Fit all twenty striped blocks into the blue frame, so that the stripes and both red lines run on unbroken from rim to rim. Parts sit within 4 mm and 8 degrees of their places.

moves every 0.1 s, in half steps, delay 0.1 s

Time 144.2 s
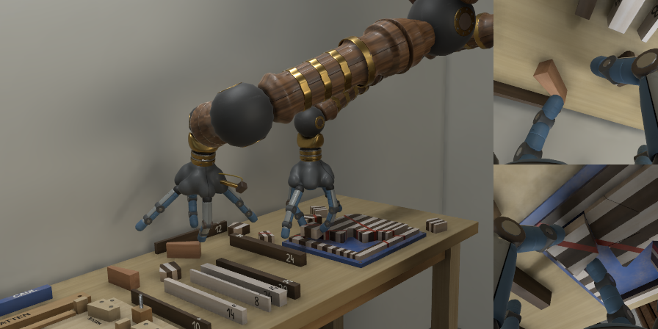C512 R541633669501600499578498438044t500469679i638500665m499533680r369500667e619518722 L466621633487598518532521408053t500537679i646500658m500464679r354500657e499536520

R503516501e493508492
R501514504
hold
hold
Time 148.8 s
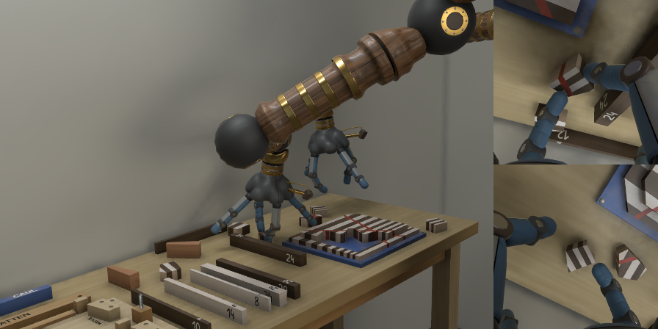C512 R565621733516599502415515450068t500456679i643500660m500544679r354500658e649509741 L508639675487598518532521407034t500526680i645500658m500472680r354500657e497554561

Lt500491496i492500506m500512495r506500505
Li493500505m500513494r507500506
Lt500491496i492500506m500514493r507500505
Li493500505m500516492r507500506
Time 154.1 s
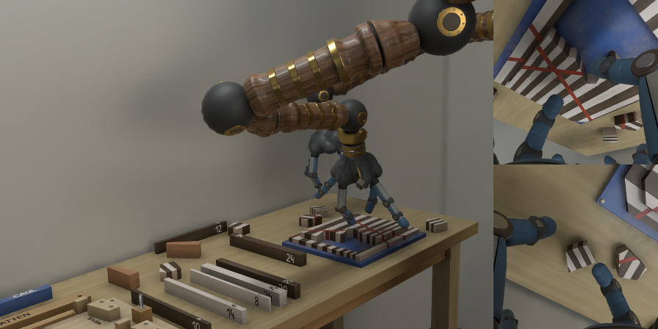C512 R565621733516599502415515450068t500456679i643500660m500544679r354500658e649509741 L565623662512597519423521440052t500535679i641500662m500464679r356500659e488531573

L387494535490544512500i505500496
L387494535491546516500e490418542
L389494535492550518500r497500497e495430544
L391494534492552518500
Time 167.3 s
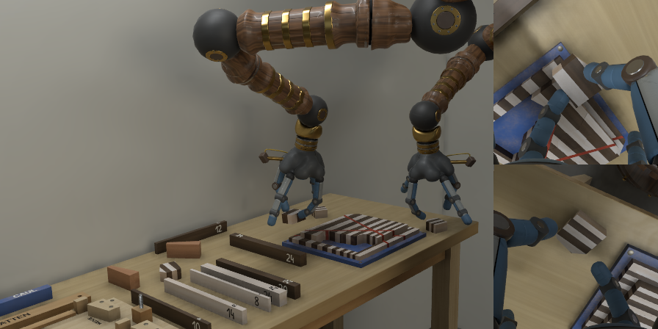C512 R631633691515598513408519466064t500458679i644500659m500542679r354500658e686519748 L535624669483598513420479556030t500526679i616500677m501476678r375500673e487505592

L583508448
L555520465m498518491r504500502
L529520481
L512510491499502498500r504500502
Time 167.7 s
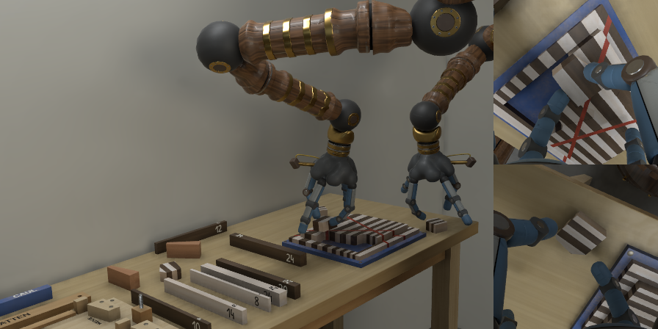C512 R631632691515598513408518466064t500458679i644500659m500542679r354500658e686518749 L550627659483598513422479559030t500526679i616500677m501476678r380500675e488511594

hold
hold
hold
Lt500483491i503500498r497500498
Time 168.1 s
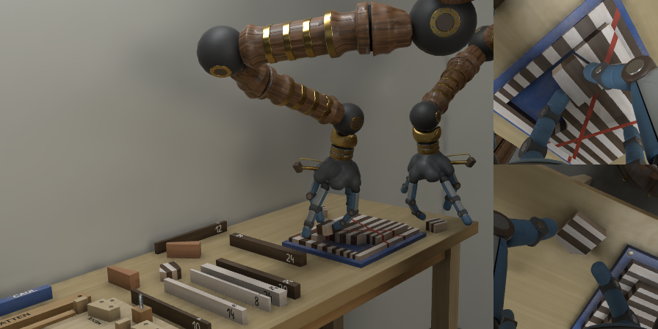C512 R631632691515598513408519466064t500458679i644500659m500542679r354500658e686518748 L551628658484598513422480559030t500526679i616500677m501476678r383500677e488511594

Li504500497
Li504500497
Li506500497r496500497
Li507500496r496500497
Li507500496r496500497
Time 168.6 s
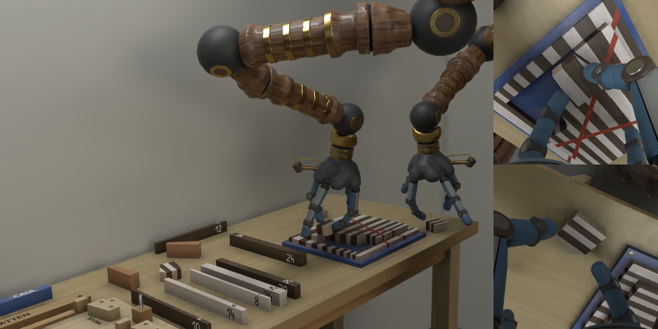C512 R631632691515598513408519466064t500458679i644500659m500542679r354500658e686518749 L551628658484598512422480559030t500526679i621500674m501476678r379500674e488511594

Li505500497r494500496
Li506500496r493500496
hold
hold
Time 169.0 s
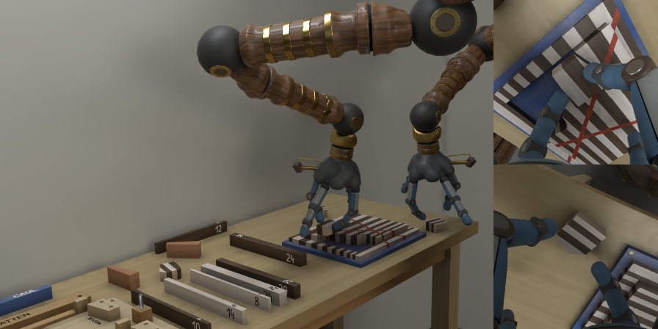C512 R631632691515598513408519466064t500458679i644500659m500542679r354500658e686518749 L551628658484598512422480559030t500526679i628500670m501476678r372500670e488511594

L506502498503498509500
L508508497504498518500
L506516498
L504520500501500504500
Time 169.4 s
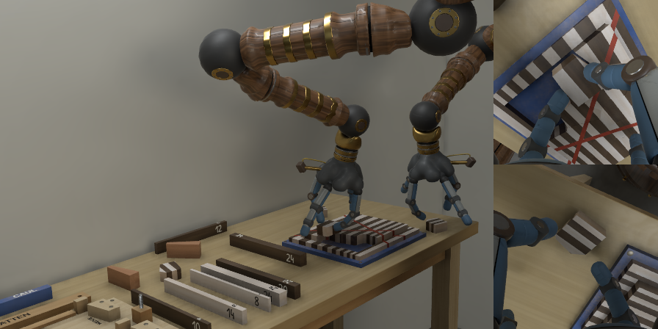C512 R631632691515598513408519466064t500458679i644500659m500542679r354500658e686518749 L551628658478597514423474558030t500526679i630500668m501476678r370500669e490514598

L503516501
L501510504
L501512504
L502516499
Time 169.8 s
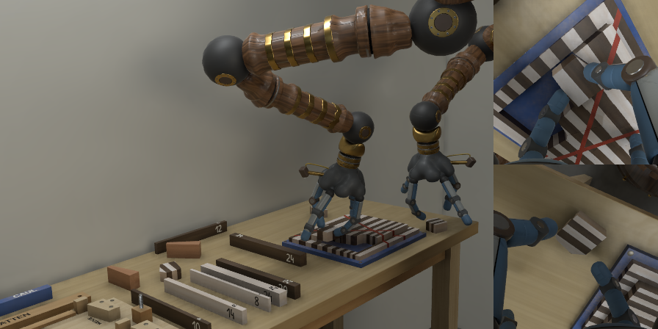C512 R631632691515598513408519466064t500458679i644500659m500542679r354500658e686518749 L552632659476596514423472558030t500526679i630500668m501476678r370500669e491517599

L502514499
L501510502
hold
hold
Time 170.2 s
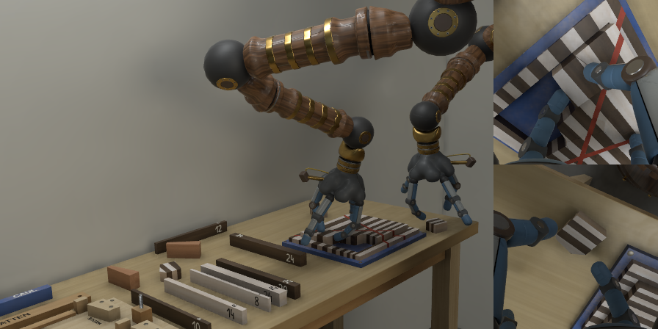C512 R631632691515598513408519466064t500458679i644500659m500542679r354500658e686518749 L552636659476596514423472558030t500526679i630500668m501476679r370500669e491519600

hold
R501524497t500505500i502500498m500494500 Lt500491496i503500498m499510496r498500498
R500544496 Lt500501500i500501500m500501500r500501500
R500532496t500505500m500494500 Li499500500m500499500r501500500
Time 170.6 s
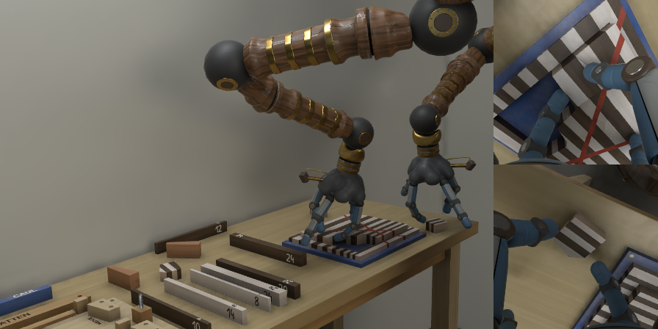C512 R630638691515598513408519466057t500462679i644500660m500538679r354500658e685522748 L552636659476596514423472558031t500526679i632500667m501475679r369500668e491519600

Rt500505500m500494500 Lt500502500i499500501m500499500r501500501
R499498498500500500500t500505500m500494500 Lt500503500m499498499
Rt500505500m500494500 Lt500503500m499498499
Rt500505500m500494500 L501494497t500508500i506500497m499490499r493500496
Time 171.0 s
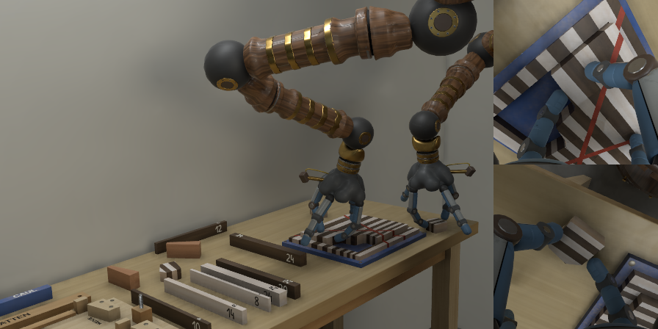C512 R630639691515598513408519466045t500468679i643500660m500532679r354500658e685523748 L552636660476596514423472558037t500529679i631500668m501473679r370500669e491519600

Rt500505500m500494500 L501488497i508500495m499489500r491500495
Rt500505500m500494500 L501474497i509500494m499492501r491500494
Rt500505500m500499499 L497460497i509500493r491500493
Rt500505500 L472452489499494498500i507500494r493500494
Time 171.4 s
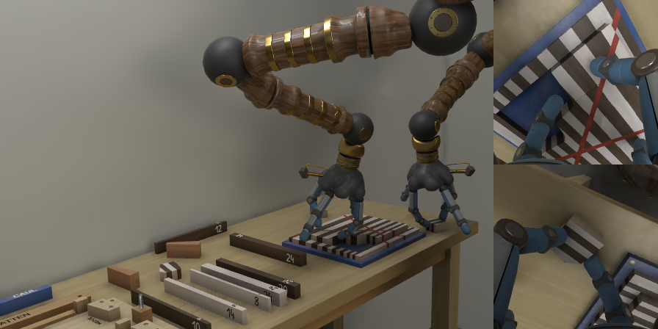C512 R630639691515598513408519466036t500472679i643500660m500528680r354500658e685523748 L551630659476596515423472558053t500536679i640500662m500463679r360500662e490515599

Rt500505497i502500498m500490495r502500501 L442452477497490497500i505500496r494500495
Rt500509495i498500501m500481492r507500506 L415470465495484493500i503500498
Rt500513492i494500505m500475488r508500506 L396490460494476489500
R499496498t500515492i492500506m500478489r508500506 L386496457491472488500
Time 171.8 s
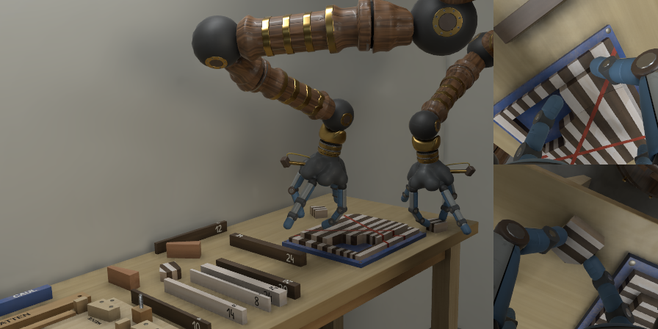C512 R630639691515598513408519466034t500472679i638500664m500526679r359500662e684523748 L534624653480598509415478549053t500536679i647500657m500463679r355500658e485504581

R501488497i494500505m499480490r508500506e502498499 L386496457491470488500e490462414
R501460497i495500503r508500505e500474504 L389498458493466486500e494470421
R493434492i498500501r508500505e490456508 L389498460494464485500e496480427
R459434470500496500500i498500501r508500505e451474499 L389498458494464485500
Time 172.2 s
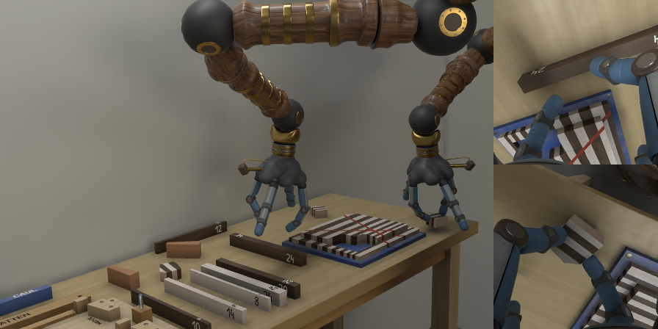C512 R629630690515598513408518466034t500472679i630500670m500525678r369500668e684518749 L509624643490599499404490526053t500536679i646500658m500463679r355500658e484497562

R426450444500492500500i494500503r508500505e404496489 L386498457496464484500
R406472430499490498500e377514477 L386500457498464484500
R399490429499488498500i494500504m500481491r508500504e372528464 L386500457498464484500
R400498426500486500500i493500503r508500504e375528457 L388498456498464484500
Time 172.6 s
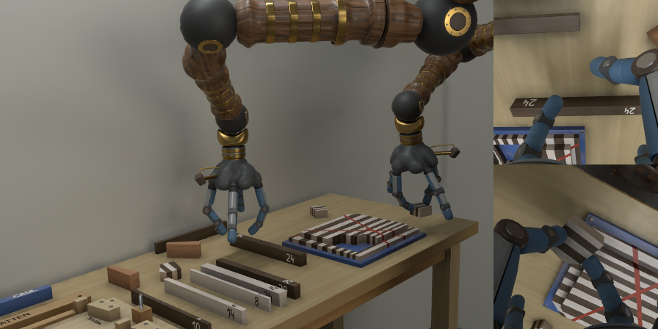C512 R610623676515598514411519459034t500472679i624500673m500525678r377500673e660520744 L483624634504600496400504499053t500536679i646500658m500463679r355500658e485498548

R403500427501486502500e382520452 L390496457499466485500
R403500427499486503500i498500501r505500503e388514445 L392498457500470487500
R403500429499486503500i496500501 L392500457502472489500
R406502430501488502500 L400510460503476490500
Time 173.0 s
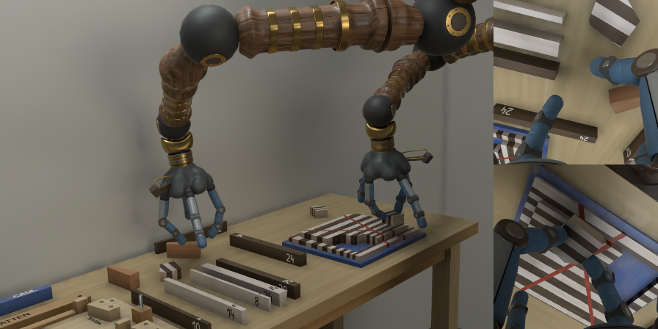C512 R590624662514598515415519451034t500472679i620500675m501525679r384500677e640523735 L462624626516599497404515477053t500536679i646500658m500463679r355500658e486502543

R413504436501490502500e418514439 L414524464502482493500e499550513
R438512455499494503500e442512453 L447536479499490498500e501542525
R467522474 L483540494e498538524
R490516491 L503524501499500503500e501522515
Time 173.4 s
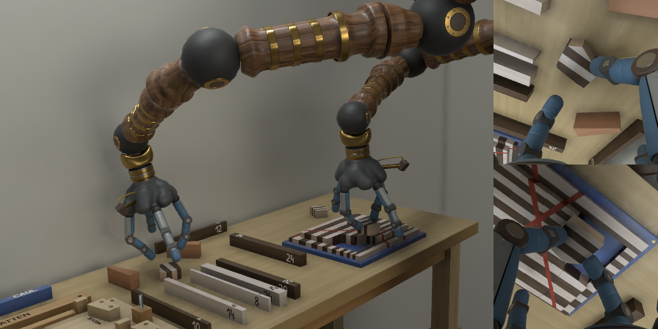C512 R572627649513598516418520446034t500472679i615500677m501525679r385500677e620527720 L445632619521598501408520466053t500536679i646500658m500463679r355500658e486514544

L507506502
R503498501
hold
hold
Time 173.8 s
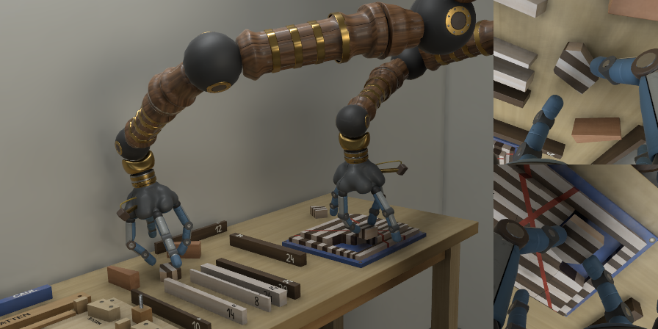C512 R572627649512598516418519446034t500472679i615500677m501525679r385500677e620528720 L446633619521598500408520466053t500536679i646500658m500463679r355500658e486514544

R502498499
R502498499501498497500
R500500500502500495500
R500508500502500495500
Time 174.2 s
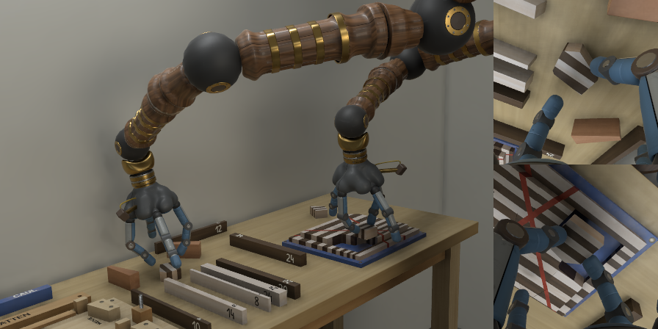C512 R572627649513598516419520445034t500472679i615500677m501525679r385500677e619527720 L446633619521598500408520466053t500536679i646500658m500463679r355500658e486514544

R502518499
R503518501
R503512503
R505510502
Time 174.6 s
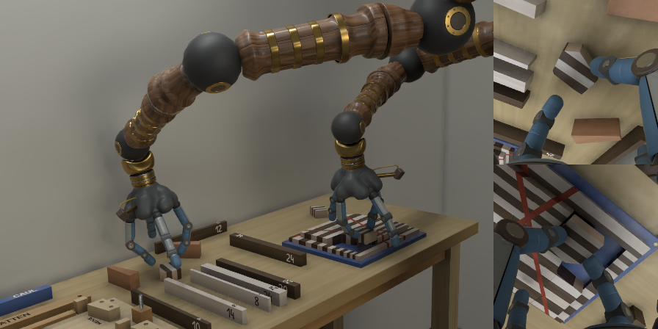C512 R571631650515597517419522446034t500472679i615500677m501525679r385500677e618530718 L446633619521598500408520466053t500536679i646500658m500463679r355500658e486514544

R505514502
R503514501
R503512501
R503508501
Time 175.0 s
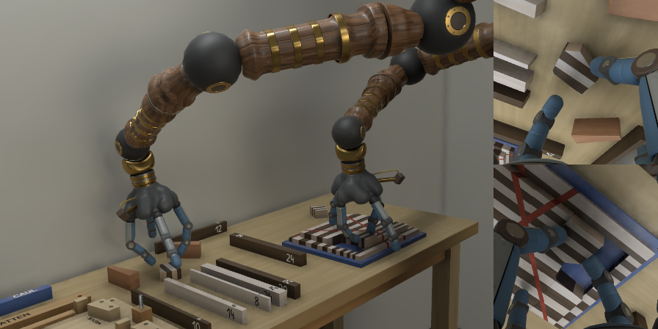C512 R572634650515597517419522446034t500472679i615500677m501525679r385500677e619532718 L446633619521598500408520466053t500536679i646500658m500463679r355500658e486514544

hold
hold
hold
Rt500508496m499490496 L504522500t500494500m500506500
R503498501502502499500t500499500m500499500 L505544502
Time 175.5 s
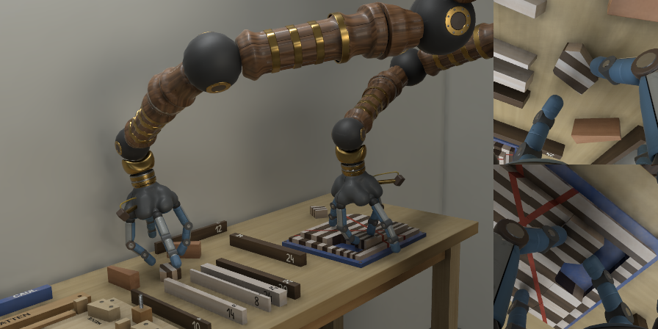C512 R572635650515597517419522446034t500472679i615500677m501526679r385500677e619532718 L446635619521598500408520466052t500535679i646500658m500464679r355500658e486516545

Rm500501500 L504532500m500506500
R502500499500500500500t500498500m500501499 L500506500t500494500m500506500
R504498499t500497500m499502499 Lt500495500m500506500
Rt500497500i502500499m500504500r498500499 Lt500494500m500501500
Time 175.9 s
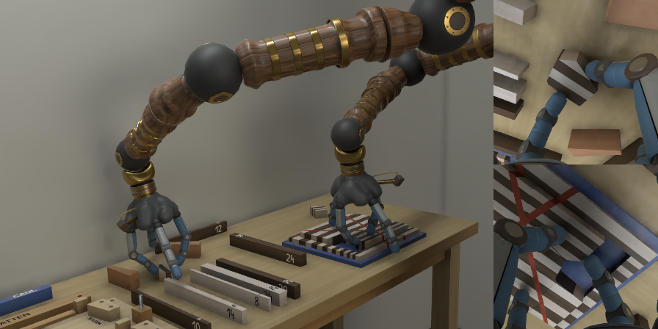C512 R572635650516597517419523446038t500470679i615500677m501527679r385500677e619532717 L446639620521598500408520466038t500528680i646500658m500470680r355500658e487519546

R504494499t500496500i514500493m499507500r485500492 Lt500496498m500506497r500500501
R502490499i517500491r483500491 Lt500494496i497500503m500510495r505500504
R502474499i521500488r483500490 Lt500493496i495500505m500514494r507500506
R500460506i514500490r484500489e500474511 Lt500492496i493500506m500515494
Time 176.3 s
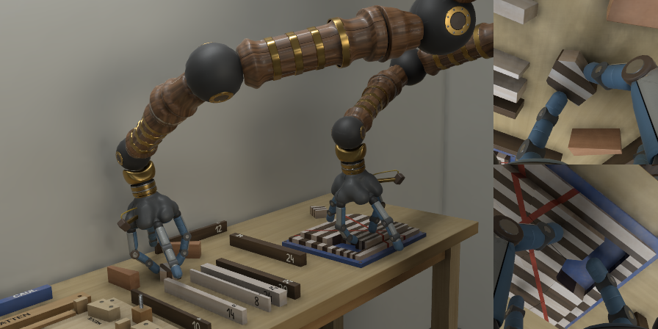C512 R572632650515597517419523446048t500466679i631500668m500533679r369500669e619531718 L446639620521598500408520467035t500526678i644500660m500471679r361500663e487519546

R495454532500502500500i512500491r486500489e511464524 L502496499t500492496i493500505m499516493r502500502
R488456564500506500500i509500493e525466533 L502488499t500491496i495500504m499517492r500499500e498492507
R479470593500512500500i506500496r494500495e538474539 L506456500t500490496i497500502m499518492r500499500e499470496
R475488612500518500500i503500497e544484537 L516426503501496502500m499519491r502500501e498454482
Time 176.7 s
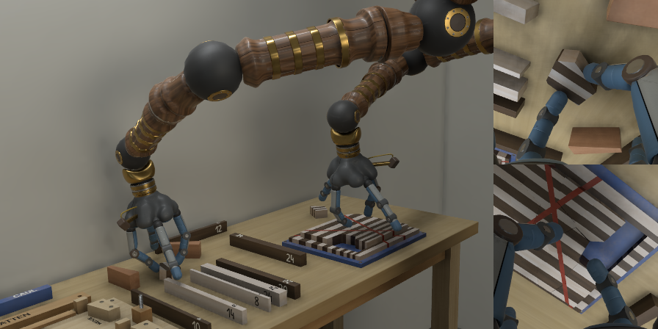C512 R568624663516597517416522450048t500466679i645500658m500534679r356500659e624523725 L446635620521598501408520466035t500526678i633500668m500471680r364500666e486516545

R475496618500522500500e542488532 L554428512500482500500t500489495i499500500m499521490r503500502e501450468
R475498618501522502500e536492527 L594446523500466500500t500488494m499522488r504500503e506456466
R475498616501522502500i505500496e531496521 L617470529500456500500i501500499m499523488r507500504e503466469
R474498614503524501500i505500496e523498515 L622490530501448497500t500487493m499524487r506500504e506470483
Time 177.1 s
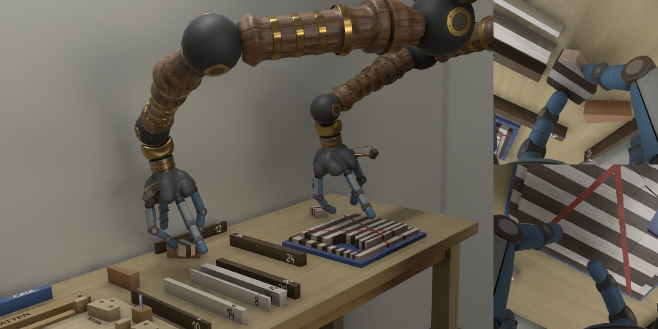C512 R562623689519597513409522465048t500466679i641500662m500534679r354500658e634521732 L463624624518598505418518446034t500525678i627500672m501472680r368500669e487504536

R476500607503522501500e514498510 L615498530501446497500i503500498m499525487r503500502e499466496
R477500600501520502500e511500507 L608500526501448497500t500487494i503500498r505500503e500470504
R478498591501518502500e505502502 L599498525501450497500e498478507
R483498581503514501500e502502499 L591498522501452497500i503500498m498525486r503500502
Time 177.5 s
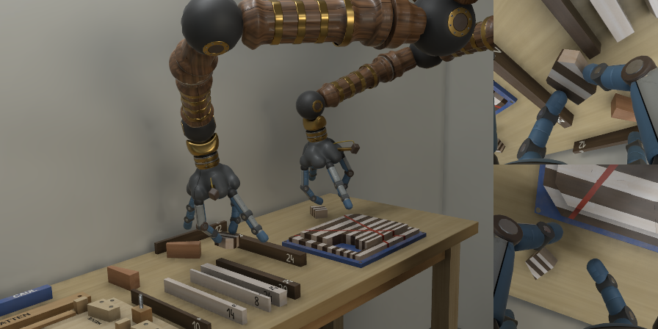C512 R556623712521597510405522480048t500466679i646500658m500534679r354500658e637521734 L487624631515598513446519418034t500525678i626500673m501471680r375500673e487496536

R483498576503512501500e497502497 L589498521501452497500r502500501e500518496
R483502575503512501500e491508493 L588498519501452497500e506562476
R484512572503510501500e488512490 L590500520501452497500e511600466
R486518567503508501500e484514487 L592498524500450500500e518624468
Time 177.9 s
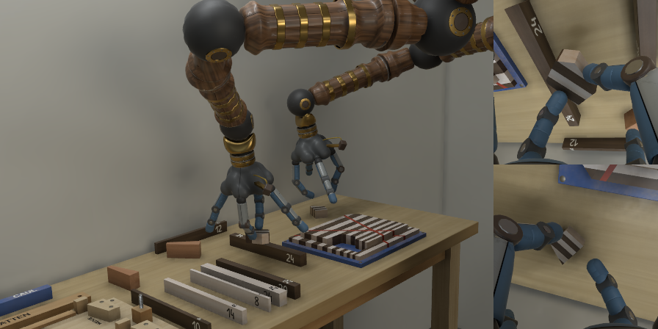C512 R552625729521597508403522489048t500466679i646500658m500534679r354500658e636522733 L506624636511598518479520404034t500525678i626500673m500471680r377500674e489506531

R492526548501506502500e484520487 L593498525500448500500t500488494r502500501e517616489
R498532522 L595498527500448500500
R502534506503500501500 L601500526500450500500
R503520501 L611500529500448500500
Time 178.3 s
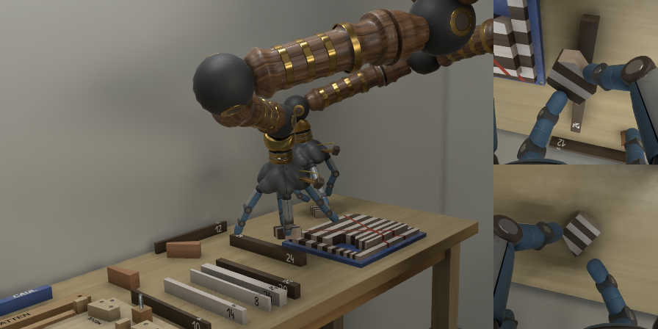C512 R551631736522597508403522492048t500466679i646500658m500534679r354500658e634526731 L527623641503598521518520404034t500525678i626500673m500471680r379500675e492528532

L618500531500448500500
L620502530500452500500
L613506529500460500500
L584514520500474500500
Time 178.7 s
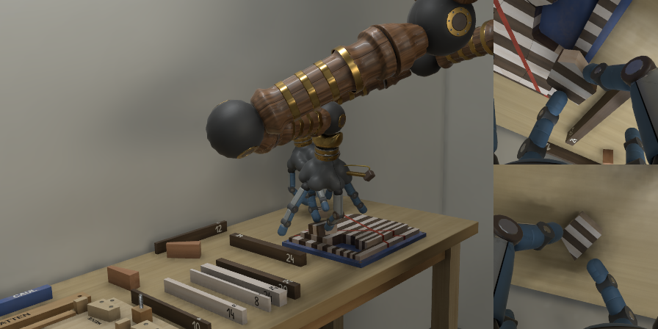C512 R551632736521597509403522492048t500466679i646500658m500534679r354500658e634527731 L551624648495598520551520416034t500525678i626500673m500471680r379500675e497551548

L551522511500486500500
L523516504502494499500
hold
hold
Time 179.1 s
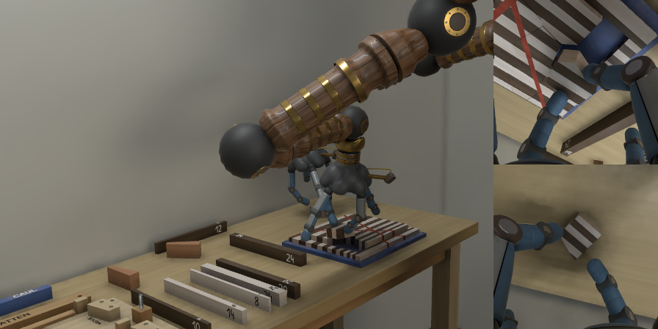C512 R551632736521597509403522492048t500466679i646500658m500534679r354500658e634526731 L558628650494598521557521420034t500525678i626500673m500471680r379500675e500558553

L502498499m498526485r501500500
Lr497500498
hold
hold
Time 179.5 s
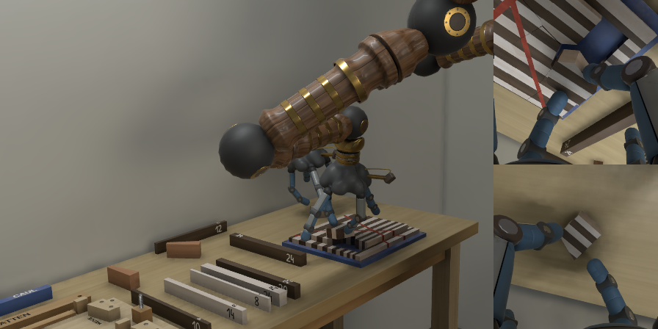C512 R551632736521597509403522492048t500466679i646500658m500534679r354500658e634527731 L558628650494598521556520420034t500525678i626500673m500471680r378500674e500558552

Lm499526485r497500498
Lr497500498
Lr497500498
Lr497500498
Lr497500498
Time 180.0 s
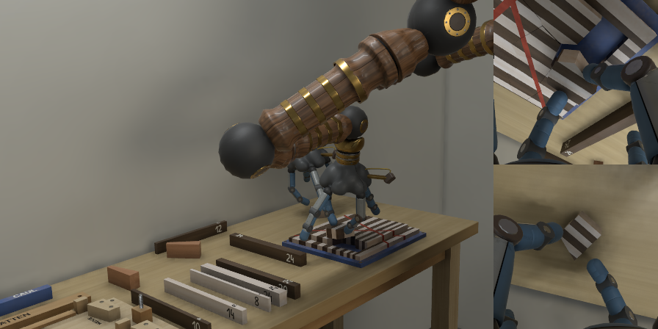C512 R551632736521597509403522492048t500466679i646500658m500534679r354500658e634527731 L558628650494598521556520420034t500525678i626500673m500472680r373500671e500558552

hold
hold
L504504500505502509500e498496511
L506510500511504517500
L506516500
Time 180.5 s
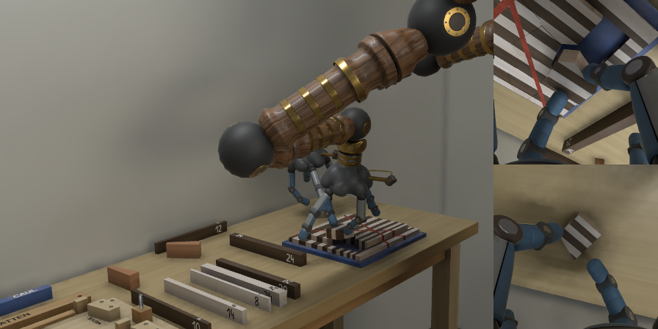C512 R551632736521597509403522492048t500466679i646500658m500534679r354500658e634526731 L558629650488596524554527420034t500525678i626500673m500472680r371500670e499557554

L506518500502500506500
L503514503501500502500
L505510507
L504512505
